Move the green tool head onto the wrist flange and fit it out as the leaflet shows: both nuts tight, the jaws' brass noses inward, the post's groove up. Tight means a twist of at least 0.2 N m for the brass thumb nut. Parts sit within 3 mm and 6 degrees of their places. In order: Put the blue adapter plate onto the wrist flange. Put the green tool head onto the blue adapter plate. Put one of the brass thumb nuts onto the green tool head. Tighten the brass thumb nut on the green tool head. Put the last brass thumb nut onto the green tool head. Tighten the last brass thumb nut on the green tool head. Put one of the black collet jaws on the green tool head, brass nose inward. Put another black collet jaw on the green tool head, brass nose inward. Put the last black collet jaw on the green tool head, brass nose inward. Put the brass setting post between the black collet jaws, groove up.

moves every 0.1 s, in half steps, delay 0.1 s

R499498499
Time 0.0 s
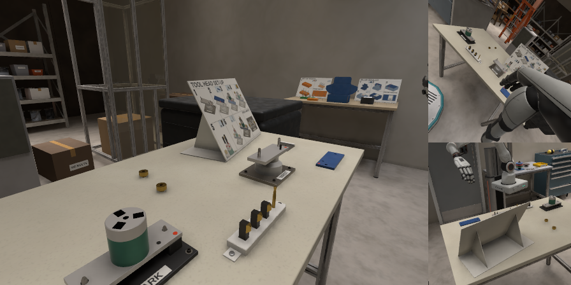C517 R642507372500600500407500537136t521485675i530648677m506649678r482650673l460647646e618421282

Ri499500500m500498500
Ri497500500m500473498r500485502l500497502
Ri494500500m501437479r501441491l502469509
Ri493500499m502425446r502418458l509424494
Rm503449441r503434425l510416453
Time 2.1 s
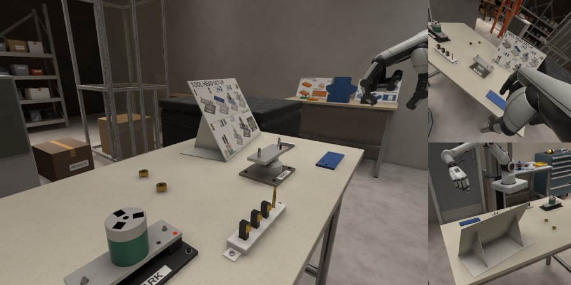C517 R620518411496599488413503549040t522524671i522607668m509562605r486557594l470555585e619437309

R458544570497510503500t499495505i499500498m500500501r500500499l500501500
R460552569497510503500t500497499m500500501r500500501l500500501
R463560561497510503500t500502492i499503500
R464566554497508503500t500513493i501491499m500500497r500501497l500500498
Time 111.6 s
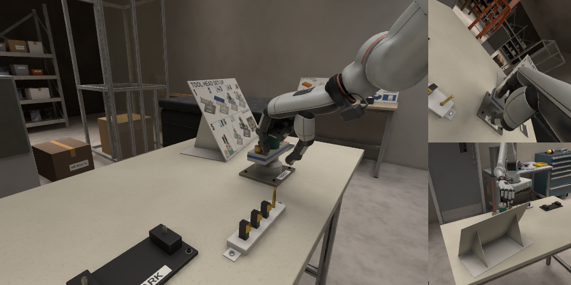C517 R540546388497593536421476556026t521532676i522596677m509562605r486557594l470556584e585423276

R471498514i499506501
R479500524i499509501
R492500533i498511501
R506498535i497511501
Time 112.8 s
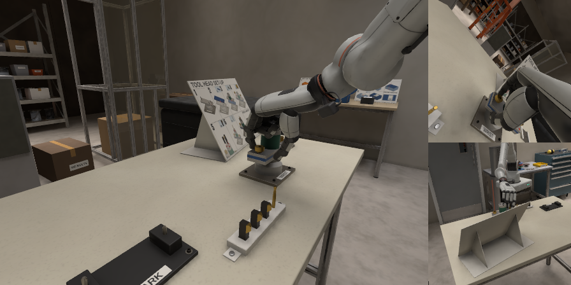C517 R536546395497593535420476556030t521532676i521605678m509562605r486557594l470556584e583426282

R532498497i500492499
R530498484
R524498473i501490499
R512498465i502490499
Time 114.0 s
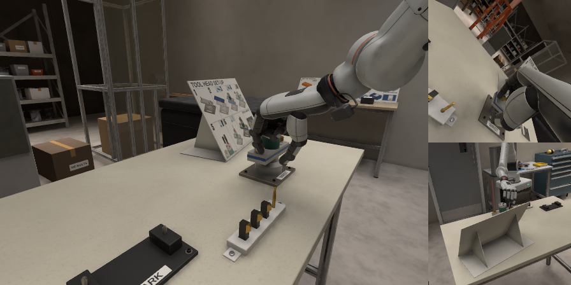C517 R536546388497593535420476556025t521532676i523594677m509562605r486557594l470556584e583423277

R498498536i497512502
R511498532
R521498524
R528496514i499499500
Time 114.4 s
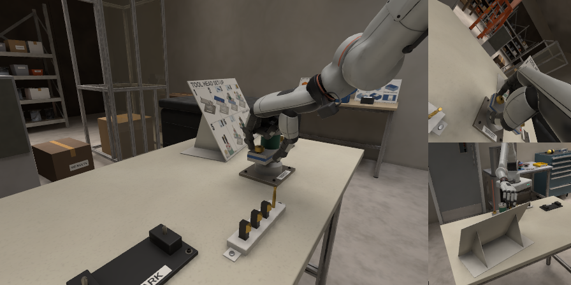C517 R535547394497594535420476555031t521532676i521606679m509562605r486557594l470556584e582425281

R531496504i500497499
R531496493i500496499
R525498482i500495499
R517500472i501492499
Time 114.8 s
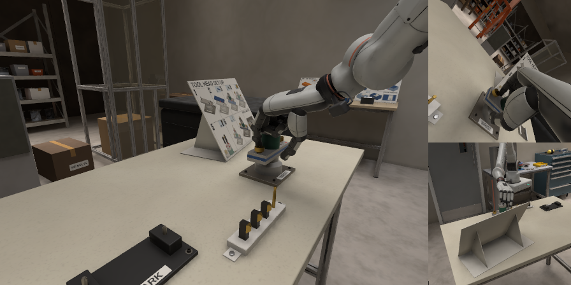C517 R541546396496593535420476556032t521532676i520608678m509562605r486557594l470556584e585425282

R507500466i502491499
R493500464i502491499
R480502466i502493500
R469502475
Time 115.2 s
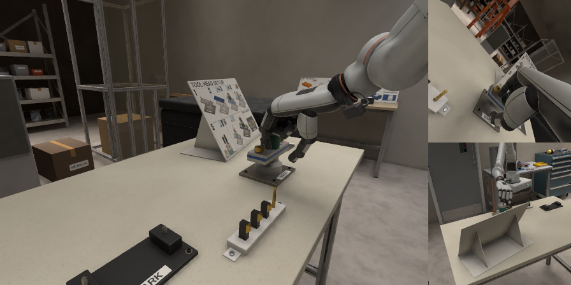C517 R544546391497593536421475557027t521532676i520599677m509561605r486557594l470556584e586423278

R467500489i501500501
R469500502i500503501
R472500510i499507501
R474500514i498509501
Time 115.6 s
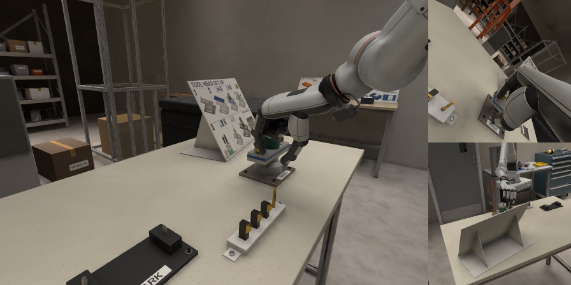C517 R537546388497593536421476556024t521532676i523592677m509562605r486557594l470556584e584423277

R474500514i498511501
R483496522i498511501
R496500526i499502500
R501496520i500498500
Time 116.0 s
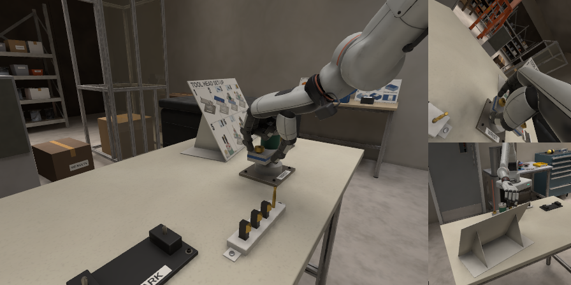C517 R532547391497594535420476556029t521532676i521603678m509562605r486557594l470556584e582424280

hold
hold
hold
R499496501498490496500t500501500i500498500
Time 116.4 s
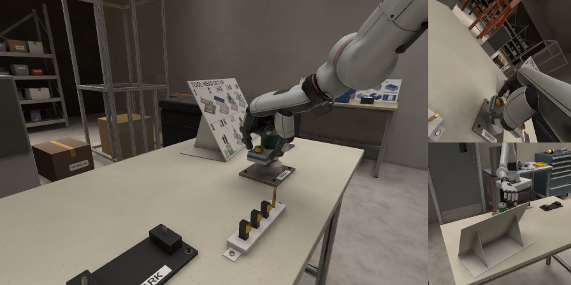C517 R532546394497594535420476556029t521532676i522602678m509562605r486557594l470556584e581425281

R500494506494482492500t500504500i500495500
R500492508491478489500i500495500
R500490508490476491500t500503500i500495500
R499492507488474489500t500499500i500499500
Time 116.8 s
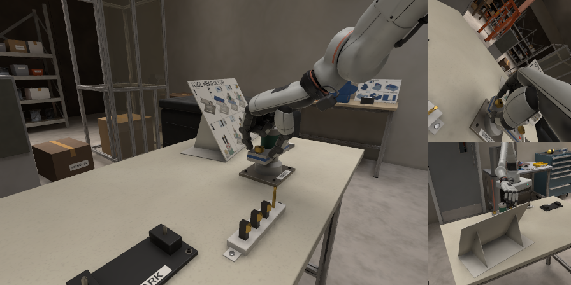C517 R532546395498595532413482547024t522535676i522598678m509562605r486557594l470556584e582427284

R498494509489474488500t500503499i500496499m500500499r500500499l500500499
R498496509489476488500t500507499i500493498m500500496r500500496l500500496
R497496506488478489500t500507499i500493498m500500495r500500496
R499496504491484492500t499500501i499502501m500500502r500500502l500500502
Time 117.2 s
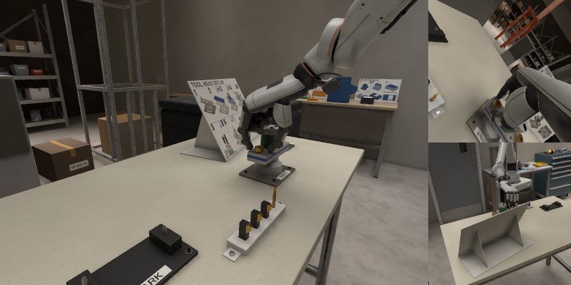C517 R532545397501597524405494530018t522538676i522593677m509562603r486557592l470556583e581431290

R499498501497492497500t500499501i500501501r500500503l500500503
Rt500504499i500495499m500500499r500501499l501500499
Rt500499500i499501500m500500501r500500501l501500501
hold
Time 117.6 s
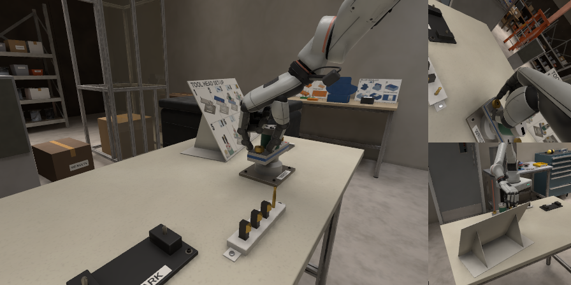C517 R532544398503598520403498523015t521540676i522591677m509562603r486557592l470556583e581433293

Rt500502501i500499501
Ri500497501
Rt500505500i500495500
Rt500506500i500494500
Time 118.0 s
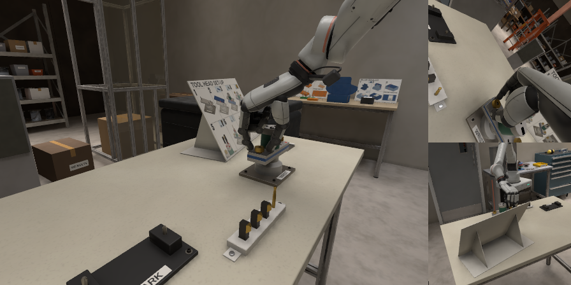C517 R532544397503598520403498523015t521540677i522591678m509561605r486557594l470556585e581433293

Rt500507500i501494500
Rt500507499i500499499
Rt500509499i500500499
Rt500510499
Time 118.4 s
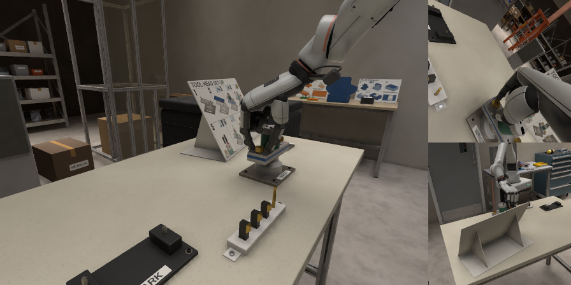C517 R532544397503598520403498523012t521542678i522588679m509561605r486557594l470556585e581433293

hold
Rt500511499
Rt500512498
Rt500513498
Rt500514498
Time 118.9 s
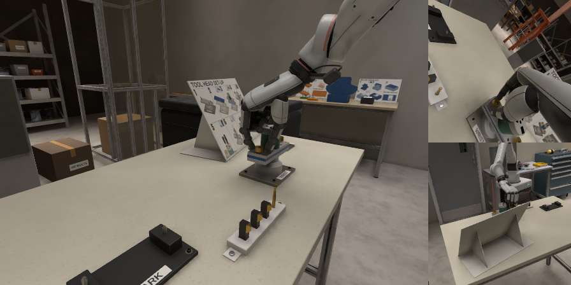C517 R532544397503598520403499523007t521547678i522590678m509562605r486557594l470556585e581433293

Rt501512496i501492498r500500499
Rt502524492i503480494m500500496r500500496l500500497
Rt504535486i505470489m500499495
Rt504538485i505468488m500500495r500500496l501501496
Rm500500495r500500496l501501496
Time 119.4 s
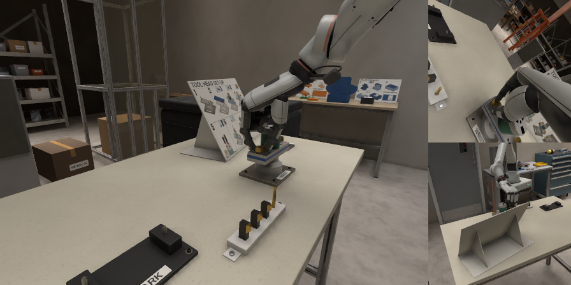C517 R532544397503598520403498523005t521548678i522588678m509561601r486557590l470556582e581433293

Rm500500496r500500496
Rm500500496r500501496l500501497
Rm500500496r500501496l500501497
R497500500500506500500m500500496r499501496l500501497
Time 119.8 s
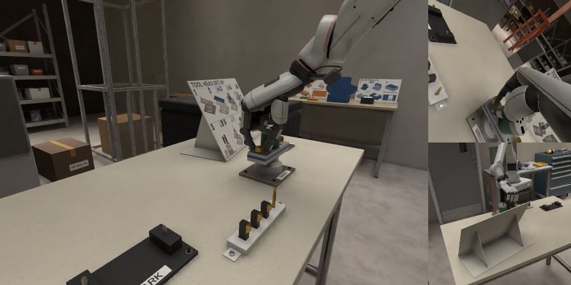C517 R532544397503598520403498523005t521548678i522588678m509562596r486558585l470557577e581433293

R497500500500518500500m500500496r499501496l500501497
R496500499501526501500
R497500500501528501500m500501497r500502498l500501498
R496500502501530501500
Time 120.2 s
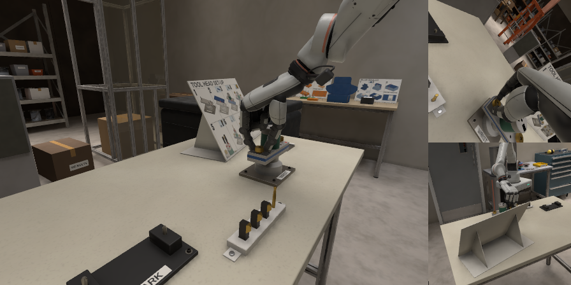C517 R532544397506598519407498536005t518548678i522588678m510562591r486558581l469559574e580431290

R497498503500530500500t509538485m500502498r500502499
R497498503501528499500
R499500501503526500500
R499498501503526500500
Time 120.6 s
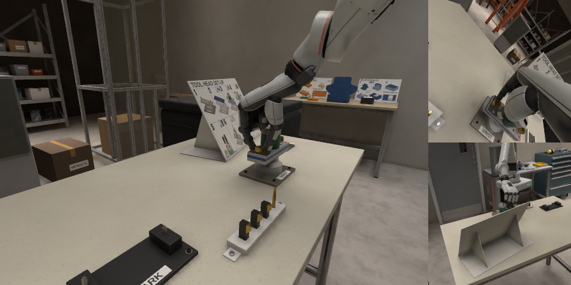C517 R532544397509598517416498555006t516548678i522587678m510564589r486560580l469559573e579429287

R500498503501524499500t512538485i505471488
R500500503501522499500
R500500503501518499500
R501500501501516499500
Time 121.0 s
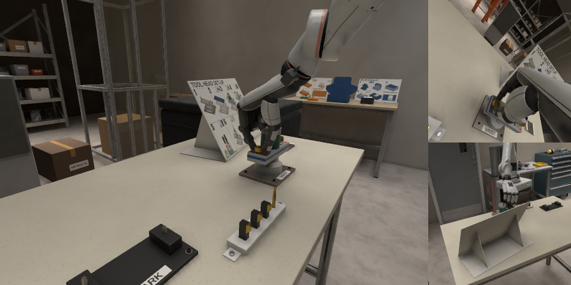C517 R531544397512598516426498568007t516547678i522587677m510564589r486560580l469559573e578428285

R501498501501516499500t514539485i505472489
R503498503501514499500
R503498503500510500500
R503498500500508500500
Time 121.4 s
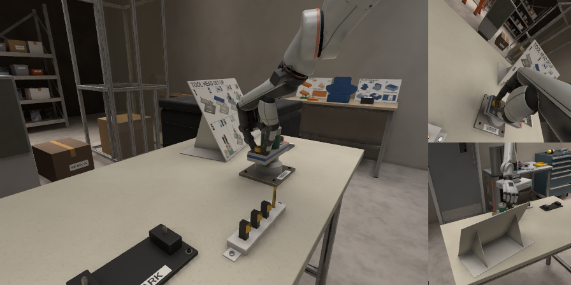C517 R531544397514598514433498574007t516547678i523586677m510564589r486560580l469559573e576427284

Rt515540485
R501500501501506499500
hold
R503500500501506501500
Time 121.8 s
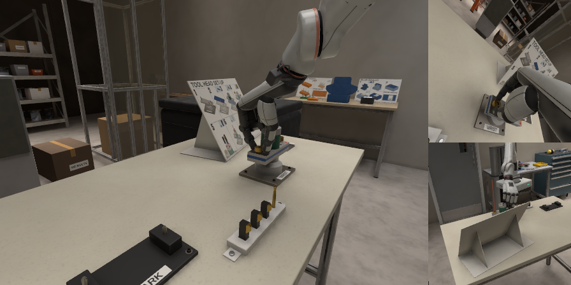C517 R531544397514598514435499576007t517547678i523586677m510564589r486560580l469559573e576427283

R503500500501506501500t516540485
R501500501500506500500
R501498499500500500500
hold
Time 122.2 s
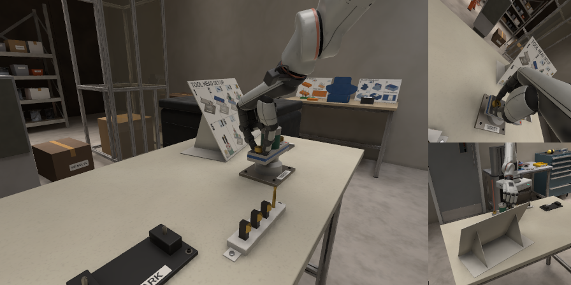C517 R531544397514598514437498578007t516547678i523586677m510564589r486560580l469559573e576427283

Rt517540484
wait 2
Rt515535488i503476492
Rt507515496i501490497
Rt500499500i500501500
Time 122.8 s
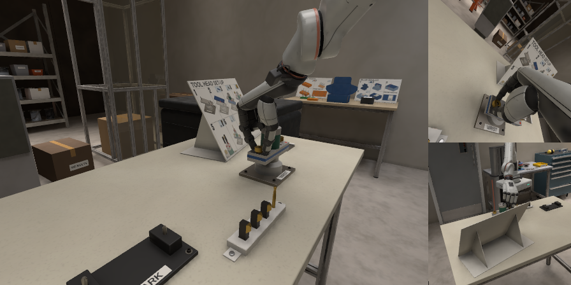C517 R531544397514598514436498577007t517547678i523587678m510564589r486560580l469559573e576427283

hold
Rt500499500i500501500
Rt501499500i500502500
Rt501496500i500504500m500500501r500500501l500500501
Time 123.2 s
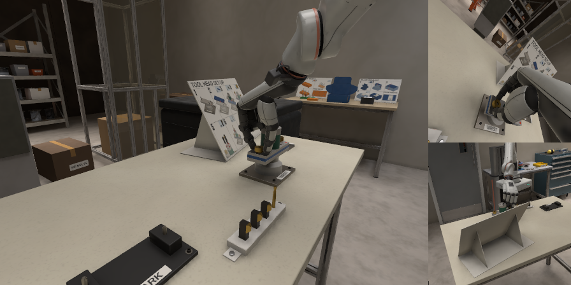C517 R531544397514598514437498577011t516545678i523589678m510564589r486560580l469559573e576427283

Rt503490499i499509500m500499507r500496504l500500504
Rt504493499i499506500m499499508r500497509l501497507
Rt503498499i499502500m499500508r500499506l501498504
Ri499498500m500499505r500500504l501497505
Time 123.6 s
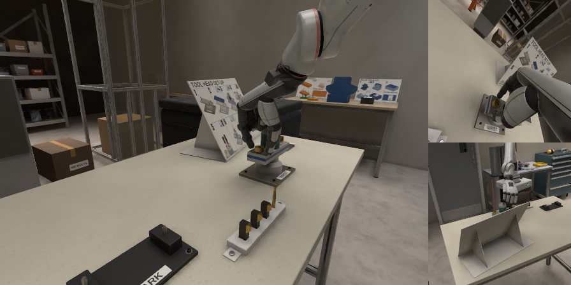C517 R531544397514598514437498577022t520537677i522597678m509563596r486557587l469557578e576427283

Rt501502500i499497500m500501505r500500503l501498504
Rm500500503l501498504
Rm500500503r500500503l500500503
Rm500500503r500500503
Rt500502500i500499500m500499504r500500503
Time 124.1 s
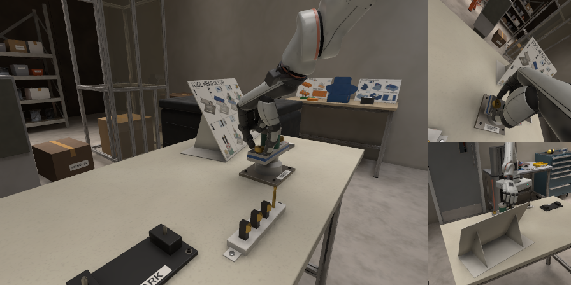C517 R531544397514598514437498577019t521539677i521595678m509563602r486557591l470555583e576427283

R500482497t500506500i500495500
R500462494497504503500
R499460480491516510500t500505500i500495500
R501474463480528519500t500504500i500495500
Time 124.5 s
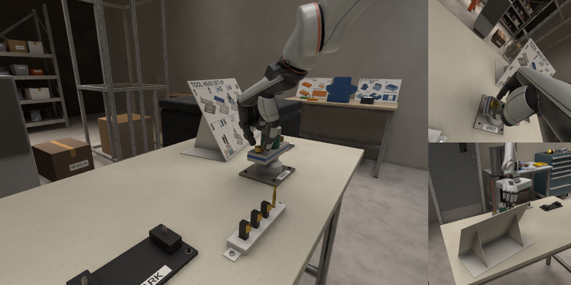C517 R531541397513598513438498578011t521544677i522591678m509562606r486557594l469555584e577426281

R502484459472536525500t501505499i501495499m500500499r500500499
R501488463470540527500t500501500i500499500m499500500r499500500
R501490466470542527500i500499500
R504492469470544524500
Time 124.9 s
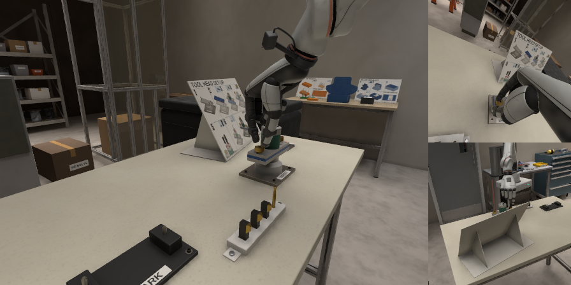C517 R530537388496600494459504591004t522548676i522586678m509562605r486557593l469555584e579424277

R504494471470544524500l501500500
R503496473470542524500
R504498474469542523500
R504498474470542521500
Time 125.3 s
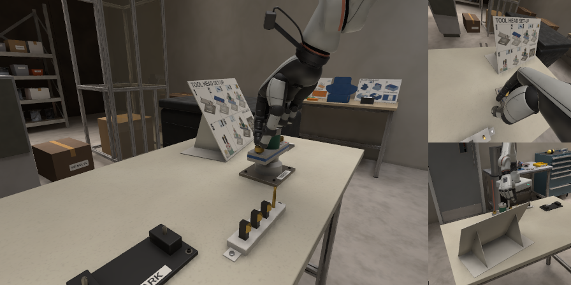C517 R529535381471593478490520597005t521547677i522585678m508562605r485557594l470555585e581423275

R506500473468544520500
R504502474468544520500
R505502477468544520500
R505502477470544518500
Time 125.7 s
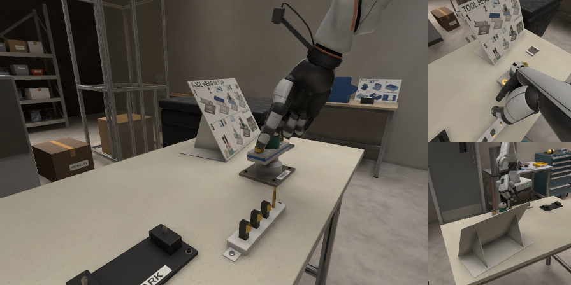C517 R529535376448580472517542589005t521547677i522585678m508562605r485557594l470555585e583422275

R503504476468544517500
R503504476468542517500
R504506474467542516500
R503506476467544516500
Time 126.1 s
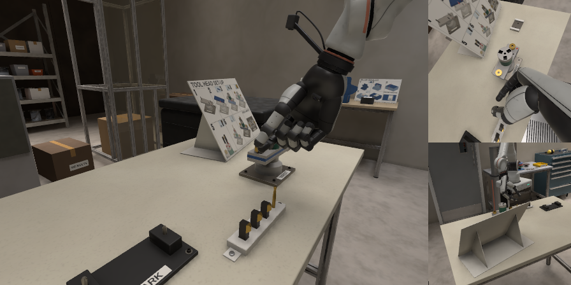C517 R528535371428565476536565567005t521547677i522585678m508562605r485557594l470555585e584421274

R503506476465544514500
R502506477467542513500
R502506477467542513500
R502506477467542513500
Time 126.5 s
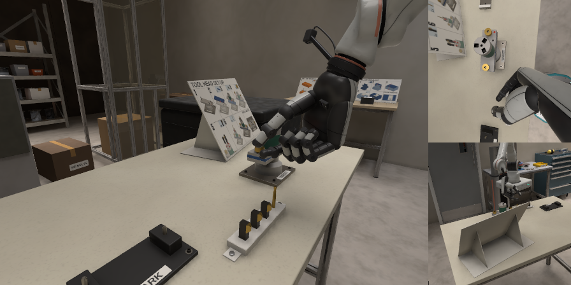C517 R528536367414550489545583533005t521547677i522585678m508562605r485557594l470555585e585421273

R502506477465542512500
R500508476462542512500
R500508479464542510500
R499508480464542510500
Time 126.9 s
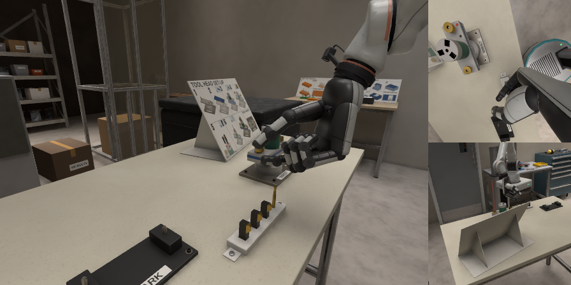C517 R528537363409541508541591495005t521547677i522585678m508562605r485557594l470555585e586421272

R499506480464540510500
R499506480462540509500
R499506480461540510500i501500500
R498506482461538510500
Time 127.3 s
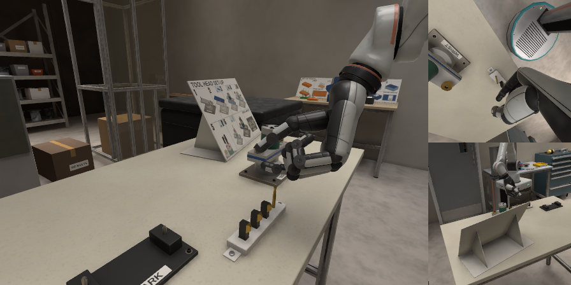C517 R528539360412539527526587458005t521547677i522585678m508562605r485557594l470555585e586420272

R498506482459538509500
R496506483458538508500
R498506485459538506500i499500500
R498506485458538508500
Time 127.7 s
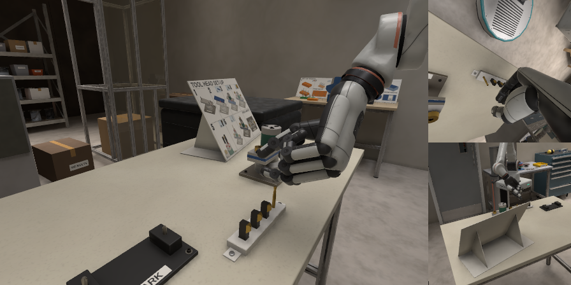C517 R527540357419543540502570429005t521547677i523585678m508562606r485557594l470555585e586421273

R498506485458536508500
R498506487456536506500
R497506489456534506500
R497506489456534506500
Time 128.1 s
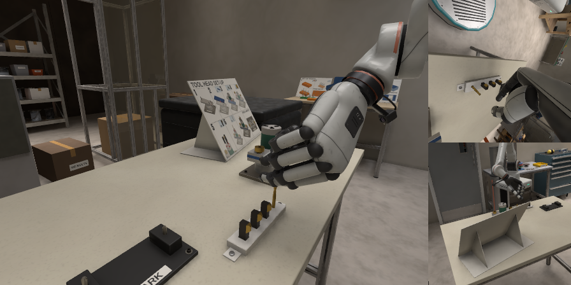C517 R527543354430554547475543413005t521547677i523585678m508562606r485557594l470555585e587422275

R498506490456534506500
R500506492455532508500
R500506492456530506500
R498506493461526505500
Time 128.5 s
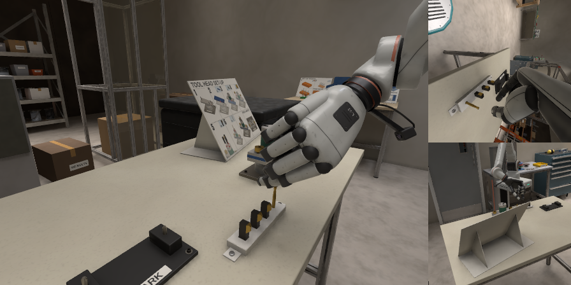C517 R527545352440567543450511414005t521547677i523585678m508562606r485557594l470555585e587424280

R500514494473518506500
R501522496486508504500
R500518497496502502500
hold
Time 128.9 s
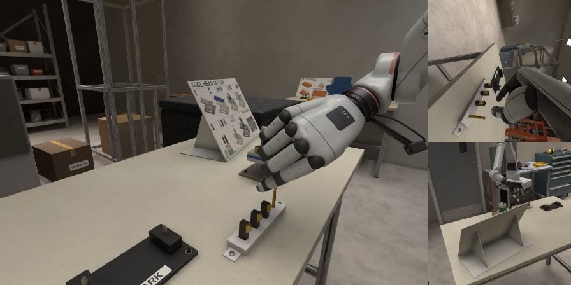C517 R527548351443574536438491422005t521547677i523585678m508562606r485557594l470555585e587427285

hold
hold
R501512499
R503528500
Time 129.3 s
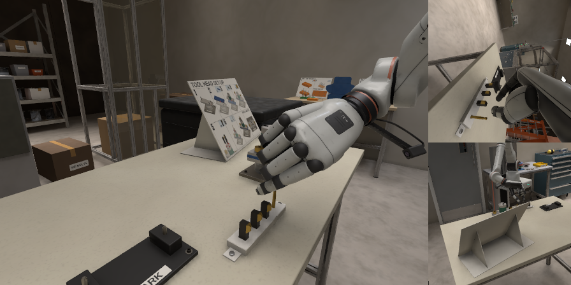C517 R527550351443574536438491422005t521547677i523585678m508562606r485557594l470555585e587427286

R501536501
R500536500
R501532499
R501528499
